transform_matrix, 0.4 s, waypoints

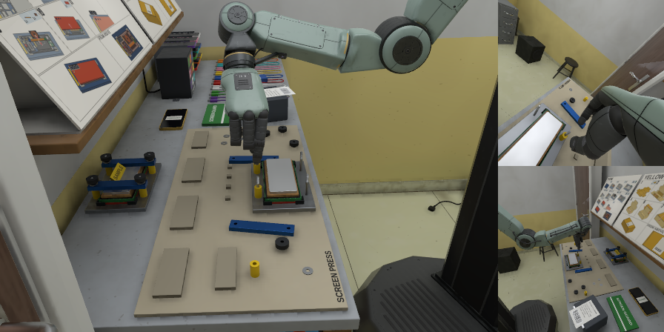R 609 -73 124, 1 4 -100, 25 97 4, 14, tips 19 32 149, 20 80 150, 8 52 89, -13 48 80. Base. Camera 853 602 504, -28 -82 -50, -94 34 -3
matrix: -0.967 0.253 0.010 0.609 0.254 0.966 0.040 -0.073 0.001 0.041 -0.999 0.124; gripper: 0.014; thumb: 0.019 0.032 0.149; index: 0.020 0.080 0.150; middle: 0.008 0.052 0.089; ring: -0.013 0.048 0.080
base: 0.000 0.000 0.000

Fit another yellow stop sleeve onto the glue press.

matrix: -0.951 0.308 0.015 0.668 0.309 0.950 0.045 0.076 0.000 0.048 -0.999 0.090; ring: -0.013 0.049 0.080
base: 0.000 0.000 0.001
